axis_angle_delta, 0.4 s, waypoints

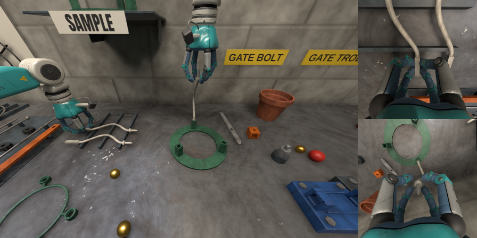R 536 -38 210, -2 -1 -100, 95 32 -2, 29, tips 0 -21 123, 21 0 123, 0 21 123, -21 0 123. L 485 386 21, -1 -5 -100, -68 -73 4, 9, tips 0 11 120, 11 0 120, 0 -11 120, -11 0 120. Base. Head 3 37. Camera 163 4 330, 80 4 -60, 5 -100 0

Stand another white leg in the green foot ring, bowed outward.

right position: -0.4 0.2 3.6; rotation: 0.94 0.11 0.34 0.8; gripper: 2.9; thumb: 0.0 0.0 0.0; index: 0.0 0.0 0.0; middle: 0.0 0.0 0.0; ring: 0.0 0.0 0.0
left position: -0.2 -0.5 2.8; rotation: -0.99 0.12 -0.12 2.0; gripper: 0.0; thumb: 0.0 -3.2 -3.0; index: -4.1 0.0 -4.8; middle: 0.0 4.1 -4.8; ring: 4.0 0.0 -4.7
base: 0.0 0.0 0.0
